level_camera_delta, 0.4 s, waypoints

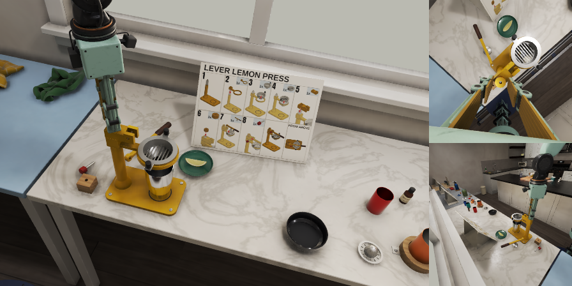R -223 591 658, 0 100 0, 42 0 -91, 42. Base. Camera 879, 6 71 70, 100 -8 0

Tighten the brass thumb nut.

R500501500500426500500 B500501500
